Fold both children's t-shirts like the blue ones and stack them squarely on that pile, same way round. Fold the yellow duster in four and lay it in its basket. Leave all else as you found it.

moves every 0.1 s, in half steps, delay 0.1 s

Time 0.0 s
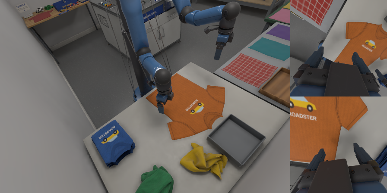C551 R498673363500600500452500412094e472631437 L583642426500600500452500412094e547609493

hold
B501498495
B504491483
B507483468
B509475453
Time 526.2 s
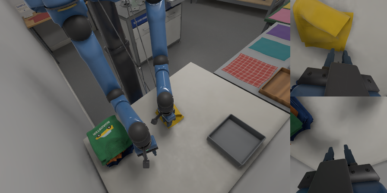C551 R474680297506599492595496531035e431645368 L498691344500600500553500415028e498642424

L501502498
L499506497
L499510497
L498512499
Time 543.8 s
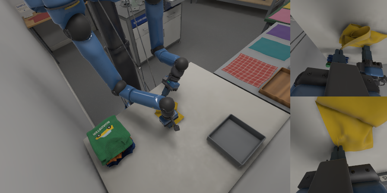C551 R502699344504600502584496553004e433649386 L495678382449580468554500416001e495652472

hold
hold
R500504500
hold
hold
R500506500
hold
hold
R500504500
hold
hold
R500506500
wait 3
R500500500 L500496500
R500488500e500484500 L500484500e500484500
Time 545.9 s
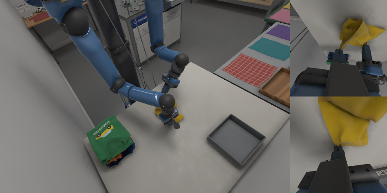C551 R502692344503600502584496553003e433643386 L495670382449580468554500416001e495646472

R500460500e503460499 L500460500e500460500
R500462500e500460500 L500462500e500460500
R500464500e500460500 L500464500e499460502
R500474500e500460500 L500474500e498460504
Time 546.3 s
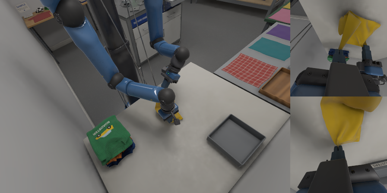C551 R502682344503600502584496553002e433634386 L495661382449580468554500416001e495637472

hold
hold
hold
hold
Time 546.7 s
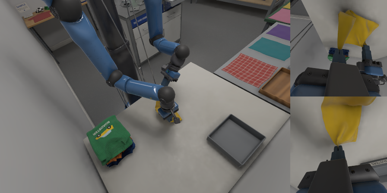C551 R502680344503600502584496553002e433629386 L495659383449580468554500416001e495632473

hold
hold
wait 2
R498490499498506499500 L504496500499498497500
R495482497497512496500 L511492501498498495500
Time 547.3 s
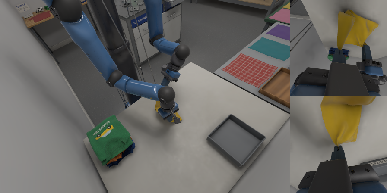C551 R502680344503600502584496553002e433629386 L495659382449580468554500416001e495632473

R491474495497518496500 L517488502500496491500
R488468496497522494500 L521486504499496488500
R487462495495524493500 L524484506498496487500
R487460495495526493500 L527484505498494487500
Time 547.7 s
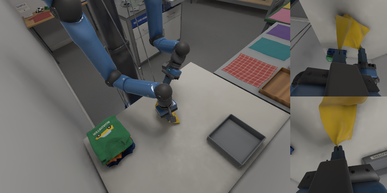C551 R500674343507600499591494542002e431629387 L499656383455582466556496417001e495632473

R488462496495528493500 L526482502498494487500
R489462494495528493500 L526482502498494487500
R487464495495528493500 L525482504498494487500
R488464498493528492500 L525482504498494487500
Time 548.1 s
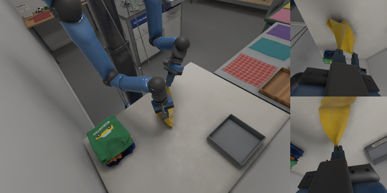C551 R497666342512599492597490523002e427630389 L505652383464585462559488420001e494632473

R488464498494528490500 L526482502498494487500
R488464498497526489500 L525482504498494487500
R489466499498526490500 L525480504498494487500
R489468499497526489500 L525480504498494487500
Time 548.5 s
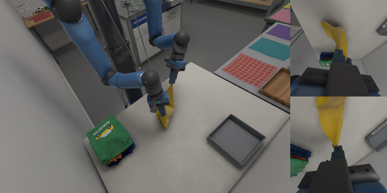C551 R495658341517597485599483502002e424631392 L510648384475587458561481423001e494632473

R487468500497526489500 L526482502498494487500
R486468502497528489500 L526482502498494487500
R487470502498528487500 L526480502498494487500
R487470504498526487500 L525480504498494487500
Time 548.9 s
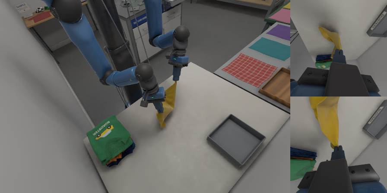C551 R492650341521595478595475482002e421631394 L516644385485588456562474426001e494632473

R487468504497526489500 L523480503498494487500
R488470505497526489500 L523480503498494487500
R488470505498526490500 L524478501498494487500
R488470505499526488500 L522478500498494486500
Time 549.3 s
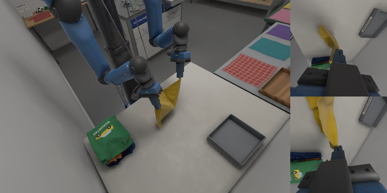C551 R489643342525592471587465464002e418632396 L522640385495588453562466430001e494632472

R490470506498526486500 L521476499498494486500
R490468506499526484500 L519476499498494487500
R489468508501524485500 L519474499498494487500
R490470511501524485500 L517474498498494487500
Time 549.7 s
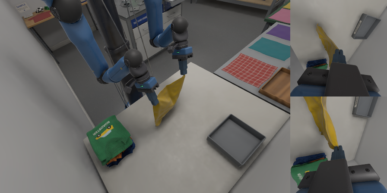C551 R487637344528589465574456448002e415632398 L527635385507587452562458433001e495632471

R491470509501524485500 L517476498498494487500
R492474507500520487500 L515476497498494487500
R494480508501516489500 L511480497498494490500
R495484506502512492500 L508486497499496493500
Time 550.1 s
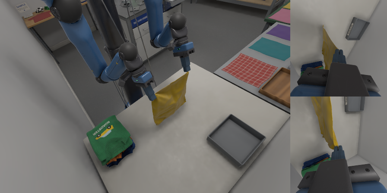C551 R485630346532586460558449436002e413632399 L530629384517585450560451437001e496632469

R496492503500506496500 L505492498
hold
hold
hold
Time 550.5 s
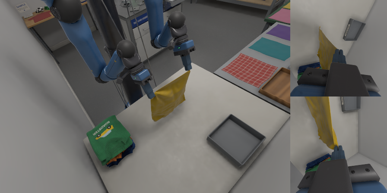C551 R484628347533585459552447433002e412632399 L532627384521584450560449438001e497632467

hold
hold
R500498500
hold
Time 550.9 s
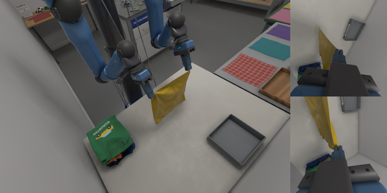C551 R484628347533585459553447433002e413632399 L532627384521584450560449438001e497632467

hold
hold
hold
hold
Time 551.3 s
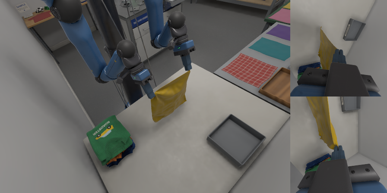C551 R484628346533585459553447433002e413632399 L532627384521584450560449438001e497632467

hold
hold
hold
hold
